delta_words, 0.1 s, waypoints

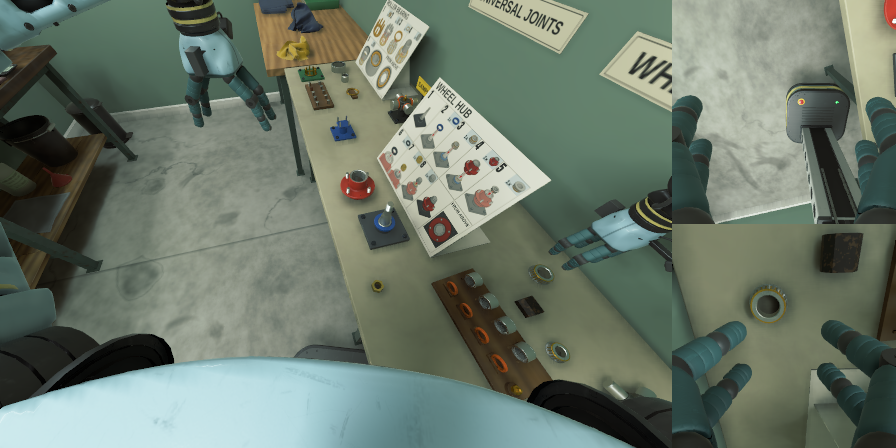R 520 443 212, -2 100 0, -97 -2 -25, 52, tips 18 -34 131, 19 34 131, -19 34 131, -19 -34 131. L -197 249 413, 0 100 0, 100 0 -10, 112, tips 19 66 131, 19 -66 131, -19 -66 131, -19 66 131. Base. Head 6 57. Camera 572, 0 84 55, 100 0 0

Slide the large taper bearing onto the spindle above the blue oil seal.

R right 25 down 79 away 3 tipright 1 close 1t500499500i500501500m500500500r500500500 L right 0 B500500500
